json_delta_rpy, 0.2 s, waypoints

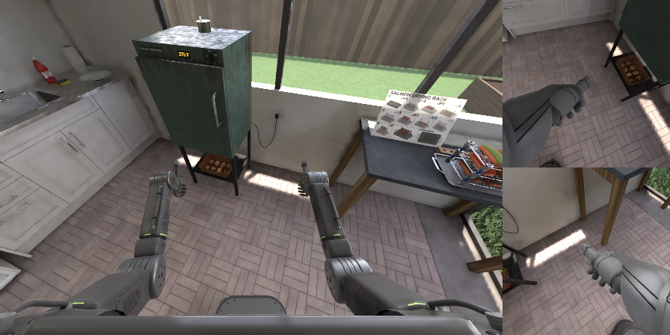R 587 -199 102, 35 60 -72, 26 -80 -54, 0, tips 54 80 67, 20 68 88, 4 71 93, -11 66 89, -27 57 76. L 586 285 101, 35 -60 -72, -26 -80 54, 0, tips 54 -80 67, 19 -68 88, 4 -70 94, -11 -66 89, -27 -58 76. Base. Head 0 49. Camera 132 3 756, 66 0 -75, 0 -100 0

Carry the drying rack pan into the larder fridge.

{"right": {"position": {"x": 0.7, "y": 0.1, "z": -0.5}, "thumb": {"thumb_x": -0.8, "thumb_y": 0.7, "thumb_z": -0.5}, "index": {"index_x": 0.0, "index_y": -0.1, "index_z": 0.0}, "middle": {"middle_x": 0.0, "middle_y": 0.0, "middle_z": -0.1}, "ring": {"ring_x": 0.0, "ring_y": 0.0, "ring_z": -0.1}, "little": {"little_x": -0.5, "little_y": 0.3, "little_z": -0.2}}, "left": {"position": {"x": 0.7, "y": 0.1, "z": -0.5}, "rotation": {"roll": 0.1, "pitch": 0.0, "yaw": 0.0}, "thumb": {"thumb_x": 0.5, "thumb_y": 0.1, "thumb_z": 0.2}, "index": {"index_x": 0.0, "index_y": -0.1, "index_z": 0.0}, "middle": {"middle_x": 0.0, "middle_y": 0.1, "middle_z": 0.0}, "ring": {"ring_x": -0.3, "ring_y": 0.8, "ring_z": 0.0}, "little": {"little_x": -0.2, "little_y": -0.9, "little_z": 0.2}}, "base": {"forward": 3.2, "left": -127.7, "turn_left": -3.0}}
